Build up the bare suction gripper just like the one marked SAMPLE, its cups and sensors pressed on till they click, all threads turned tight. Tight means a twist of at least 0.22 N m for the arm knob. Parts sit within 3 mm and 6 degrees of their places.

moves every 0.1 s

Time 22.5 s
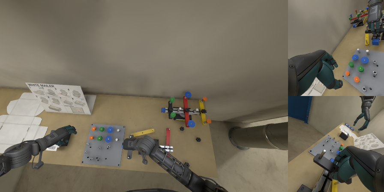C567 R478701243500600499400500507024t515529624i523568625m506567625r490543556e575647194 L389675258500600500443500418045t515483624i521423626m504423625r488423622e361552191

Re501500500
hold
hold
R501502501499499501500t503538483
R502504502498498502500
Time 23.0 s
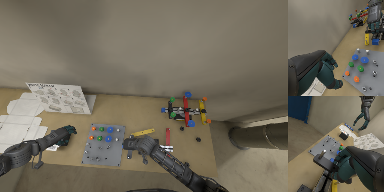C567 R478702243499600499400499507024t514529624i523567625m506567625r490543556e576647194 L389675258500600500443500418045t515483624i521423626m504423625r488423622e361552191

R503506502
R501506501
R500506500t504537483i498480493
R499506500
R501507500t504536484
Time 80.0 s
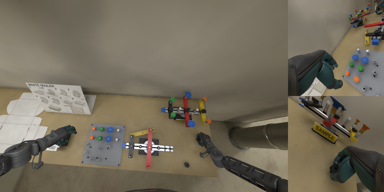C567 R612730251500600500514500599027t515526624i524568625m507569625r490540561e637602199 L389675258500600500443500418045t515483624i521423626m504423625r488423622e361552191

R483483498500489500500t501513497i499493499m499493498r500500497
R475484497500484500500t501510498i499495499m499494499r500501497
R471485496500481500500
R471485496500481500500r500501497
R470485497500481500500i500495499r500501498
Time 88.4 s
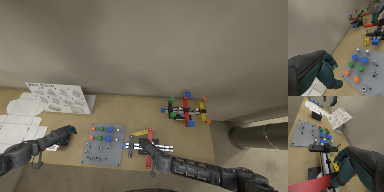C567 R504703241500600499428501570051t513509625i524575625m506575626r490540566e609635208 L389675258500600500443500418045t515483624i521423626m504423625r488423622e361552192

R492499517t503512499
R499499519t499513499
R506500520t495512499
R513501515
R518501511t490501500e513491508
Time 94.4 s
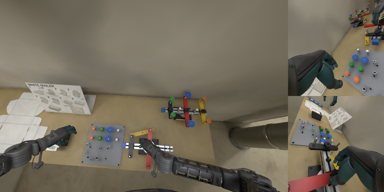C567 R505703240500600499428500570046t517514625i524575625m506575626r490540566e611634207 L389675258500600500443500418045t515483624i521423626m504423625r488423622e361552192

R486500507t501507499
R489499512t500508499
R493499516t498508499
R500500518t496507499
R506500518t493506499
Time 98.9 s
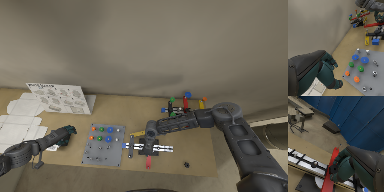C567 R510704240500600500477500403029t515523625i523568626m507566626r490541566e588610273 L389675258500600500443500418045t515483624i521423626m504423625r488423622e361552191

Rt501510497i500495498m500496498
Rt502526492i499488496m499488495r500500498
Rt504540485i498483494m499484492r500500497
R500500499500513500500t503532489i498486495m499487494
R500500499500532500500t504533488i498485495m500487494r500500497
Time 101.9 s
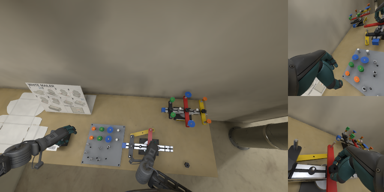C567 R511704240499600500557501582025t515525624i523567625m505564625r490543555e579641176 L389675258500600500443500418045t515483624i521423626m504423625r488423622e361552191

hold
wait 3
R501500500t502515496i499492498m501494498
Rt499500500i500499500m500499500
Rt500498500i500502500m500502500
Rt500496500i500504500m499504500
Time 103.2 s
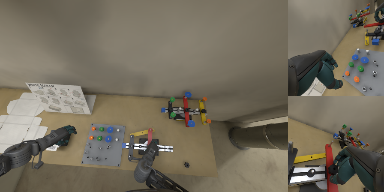C567 R511704240500600499559501581040t515519625i524574626m506573626r490541562e575641175 L389675258500600500443500418045t515483624i521423626m504423625r488423622e361552191

R499500501500471500500i500499500r500499505
R501500501500457500500e552495523
R501500500500453500500
R499500501500452500500
R498500500500452500500e549486540
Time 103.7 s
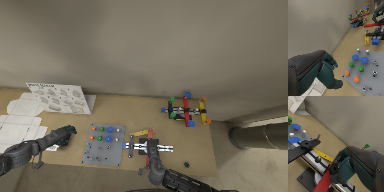C567 R511704240501600500485500599038t515520625i524573626m506573626r490540566e598639186 L389675258500600500443500418045t515483624i521423626m504423625r488423622e361552191

R499499500499452501500
R500499501499452501500
R500500500499452501500
R499500500499452500500e525480560
R499499501499453500500
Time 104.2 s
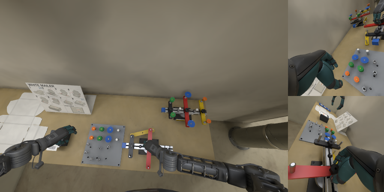C567 R511704240501600500414501552038t515520625i524573626m506573626r490540566e617630212 L389675258500600500443500418045t515483624i521423626m504423625r488423622e361553192

R499499501499454501500
R500500500499462501500
R501500501499480500500
R500500500499494500500
hold
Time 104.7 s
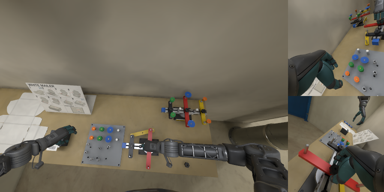C567 R511704240500600500401500511038t515520625i524573626m506573626r490540566e619623233 L389675258500600500443500418045t515483624i521423626m504423625r488423622e361553192

Rt500510500i500490500m500490500
Rt501508499i500496499m500496499r500500499
Rt500503500i500497500m500497500r500499500
Rt501509498i499495499m500496499
Rt502524493i498486497m500487496r500500498
Rt504538484i497479493m500481492r500500497
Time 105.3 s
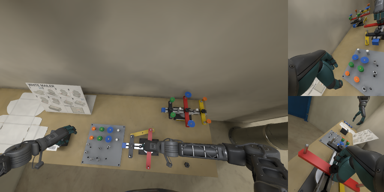C567 R511704240500600500401500511027t515525624i524568626m506567625r490540566e619623233 L389675258500600500443500418045t515483624i521423626m504423625r488423622e361553192

R500500500500506500500t505541481i497478492m499480491
R500500499500522500500t506541481i497478492m499480491r500500497
R500499499500537500500r500500497
R500499500500545500500e492521439
R500500501501548500500t510539482r500500497
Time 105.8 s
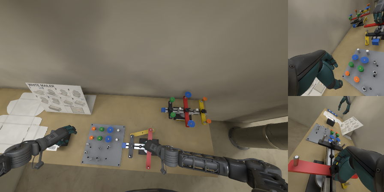C567 R511704240500600498416501553024t509527624i523567625m506567625r490540561e617629215 L389675258500600500443500418045t515483624i521423626m504423625r488423622e361553192

R501500501501549500500t512537484i498480493m500481492e475520441
R502499501501545500500t514535485i498482494m500482492r500501497
R502499502501528499500t516533487i497484495m499482493
R503499502501511499500t517530489i496486496m498483493r500501498
Rt519528490i496487496m498483493r500501499
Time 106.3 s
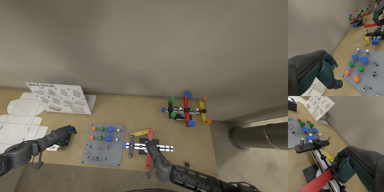C567 R510704240499600499460501592023t506528623i526565625m506568626r490541557e607635194 L389675258500600500443500418045t515483624i521423626m504423625r488423622e361552192

Rt519526491i496488496m499484494r500501499
Rt519525492m499485494r500502499
Rt518524492m499486494
R502500502t512517495i497491497m499490496
Rt502505499i499497499m500497499r500499500
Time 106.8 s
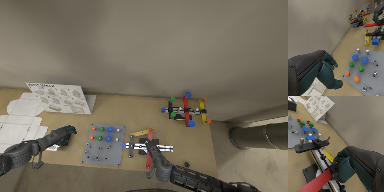C567 R510704240499600499460500592024t511527624i526565626m506568625r490543556e607635194 L389675258500600500443500418045t515483624i521423626m504423625r488423622e361552192

Rt498499500i500501500m501501500r500499501
Rt498497500i500503500m501504500
Rt499495500i500505500m500506500r500499501
Rt502493500i499507500m500507500r500499504
Rt504495500i498506500m500502500r500499505
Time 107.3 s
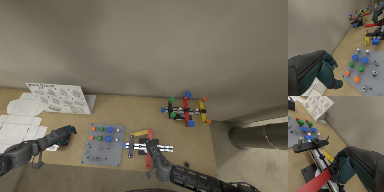C567 R511704240500600500461500592036t510522624i526571626m506574626r490541558e607635194 L389675258500600500443500418045t515483624i521423626m504423625r488423622e361552191

Rt504498500i498503500r500499506
R501497499t503498500i498502500m500501500r500499506
R506485498500501500500
R514475494500503500500
R530476488500507500500e526479492
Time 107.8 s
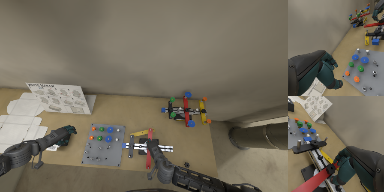C567 R514698239500600500463500593043t514518624i524575626m506576626r490540565e610633193 L389675258500600500443500418045t515483624i521423626m504423625r488423622e361552191

R544483483500510500500e535469491
R552494480500512499500e537463490
R553502479500512500500
R552507480500512500500
R553507480500512500500
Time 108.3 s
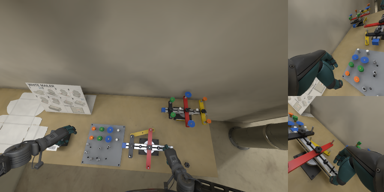C567 R540695229500600499483501598043t514518624i524576626m506576626r490540566e628614189 L389675258500600500443500418045t515483624i521423626m504423625r488423622e361552191

R553507480500512499500
R553506480500512499500
R552507480500512500500
R553507480500513500500
R553507479500513499500
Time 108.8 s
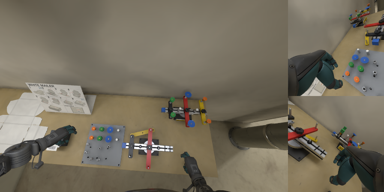C567 R568699218500600499505501600043t514518624i524576626m506576626r490540566e639595192 L389675258500600500443500418045t515483624i521423626m504423625r488423622e361552191

R551506481501512499500
R542505484500510500500
R531504488500507500500
R516502494
hold
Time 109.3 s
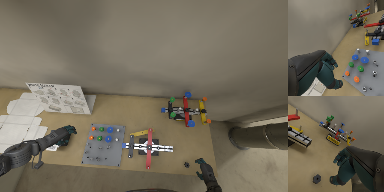C567 R587701210500600500520500598043t514518624i524576626m506576626r490540566e643586197 L389675258500600500443500418045t515483624i521423626m504423625r488423622e361552191

hold
hold
Lt500502500i500498500
R500500500500501500500 Lt500508501i501491501m500495501r500507498
Lt500518501i502482501m501485501r501526484
Lt500525499i502475499m502476501r502536464
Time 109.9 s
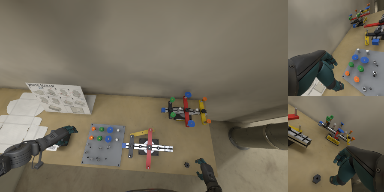C567 R587701210500600500521500598043t514518624i524576626m506576626r490540566e643586197 L389675258500600500443500418059t515490625i522414627m504418626r488432618e361552191

Lt500522497i502483498m502476499r502528451
Lt500513498i501489498r502512461
hold
hold
Lr500500498
hold
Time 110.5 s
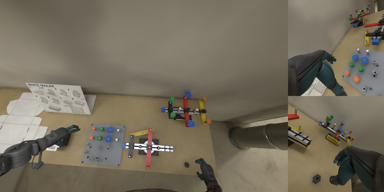C567 R587701210500600500521500598043t514518624i524576626m506576626r490540566e643586197 L389675258500600500443500418096t515512623i524394624m506394625r490460566e361552191

L502502503500499500500
L506505506501498500500
L510507511501497501500
L515509515501496501500
L519511518502495501500
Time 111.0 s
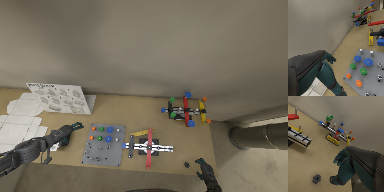C567 R587701210500600500521500598043t514518624i524576626m506576626r490540566e643586197 L394678263499600501447501415096t515512623i524394624m506394625r490460566e360556194

L523513521502493501500
L527513524502492501500
L532512526503490500500
L536511527504489500500
L540509527503488500500
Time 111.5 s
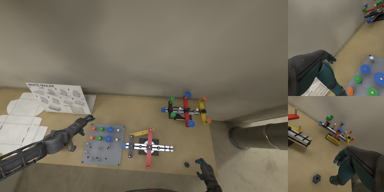C567 R587701210500600500521500598043t514518624i524576626m506576626r490540566e643586197 L410685277498600506462505407096t515512623i524394624m506394625r490460566e359572203

L544508525503487500500
L548506522502486499500
L552504518501485498500
L554503513500485497500
L556502506499487497500
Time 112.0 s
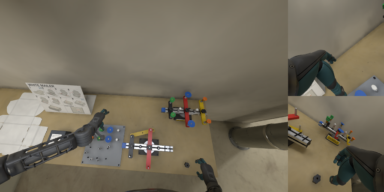C567 R587701210500600500521500598043t514518624i524576626m506576626r490540566e643586197 L434687286499600507486507401096t515512623i524394624m506394625r490460566e364593216

L558500502498488497500e523541528
L557496498498489497500e527537530
L555492496498490498500e529533530
L552490492497491499500e531530529
L550487490497492499500e533527528
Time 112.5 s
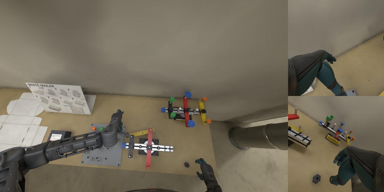C567 R587701210500600500521500598043t514518624i524576626m506576626r490540566e643586197 L466684283503600502507502400096t515512623i524394624m506394625r490460566e379613231

L546485488498493500500e533523526
L541483487498494500500e533520524
L536483487499495501500e532516521
L530483487499496501500e530513519
L526484487499496501500e527510516
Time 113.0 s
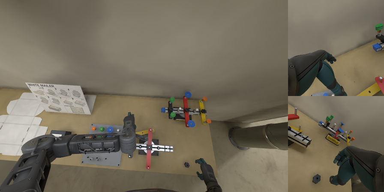C567 R587701210500600500521500598043t514518624i524576626m506576626r490540566e643586197 L485675276502600500517500402096t515512623i524394624m506394625r490460566e396623243

L521486489499497501500e524508514
L517488491500498501500e520505511
L512490492500498501500e516504508
L509492494500499501500e512503506
L505496497e507501504
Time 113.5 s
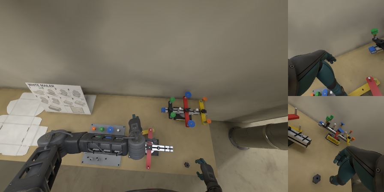C567 R587701210500600500521500598043t514518624i524576626m506576626r490540566e643586197 L492669271500600500521500402096t515512623i524394624m506394625r490460566e406625248

hold
L500500500
hold
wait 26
L502510498t500489501i500510501m500508500
L504520496t500484501i500515501m500512500
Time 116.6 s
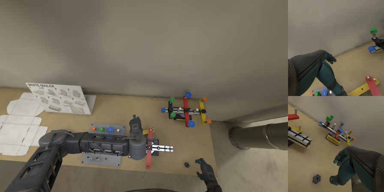C567 R587701210500600500521500598043t514518624i524576626m506576626r490540566e643586197 L493672271500600500520500402092t515506624i524400625m506398625r490460566e406626248

L506526494500499500500t500485501i500514501m500512500
L506526495t500488500i500512500m500512500
L506526495t500487500i500512500m500512500
L505526495t500487500i500511500m500512500e506505497
L505526496t500495500i500505500m500512500
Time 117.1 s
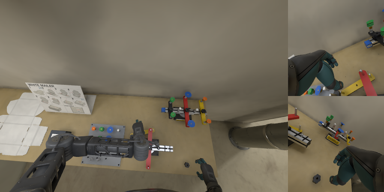C567 R587701210500600500521500598043t514518624i524576626m506576626r490540566e643586197 L496686268500600500521500402051t515485624i524420626m506417625r490460566e410630245

L505525496t500497500i500505500m500505500
L505526495t500498500i500504500m500505500
L505527496t500496500m500501500
L503529498t501483497i499509499m500508498r500499498e507505496
L501530499t500495499i500503499m500503499r500500499e507504497
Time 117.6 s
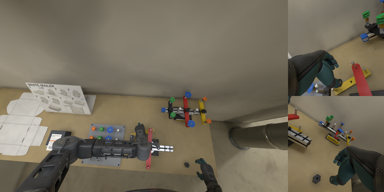C567 R587701210500600500521500598043t514518624i524576626m506576626r490540566e643586197 L499701267500600500522500402034t516476624i523428625m506426624r490460565e414634242

L500531500t500503500i500499500m500500501r500500501e506505496
L500531500m500497501r500500501e507506494
L500531500e507506494
L500530499e508506495
L499527499e508505496
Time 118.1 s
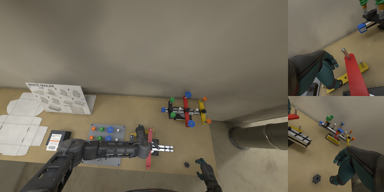C567 R587701210500600500521500598043t514518624i524576626m506576626r490540566e643586197 L498717266500600500522500402043t515482624i523425625m506424625r490460566e418637240

L499522500
L500513500
hold
hold
hold
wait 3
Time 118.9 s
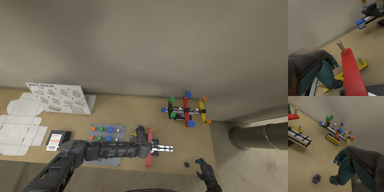C567 R587701210500600500521500598043t514518624i524576626m506576626r490540566e643586197 L498722266500600500522500402043t515482624i523425625m506424625r490460566e419638238

L500510501
L500520502
L501523501
L501521501
L500516501
